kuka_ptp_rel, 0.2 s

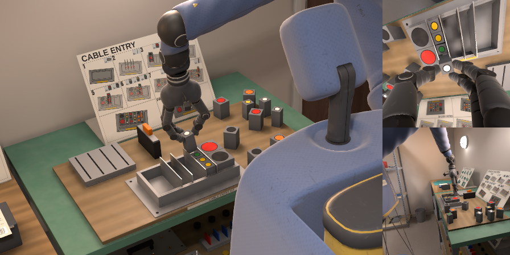R joints 124 15 -116 108 -71 21 104, 715 5 1021, 9 -10 -99, 26 96 -7, 20, tips 0 -23 177, 15 22 178, -15 17 177. Torso joints 618. Camera -682 598 1972, 78 -34 -53, -44 -90 -7

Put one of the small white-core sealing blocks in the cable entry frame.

PTP_REL {A1 -1.30, A2 3.93, A3 0.95, A4 1.73, A5 2.80, A6 -1.33, A7 -0.15}
GRIP(5.9)
SET_thumb({thumb_x 0.0, thumb_y -1.1, thumb_z 0.2})
SET_index({index_x 0.0, index_y 1.5, index_z 1.0})
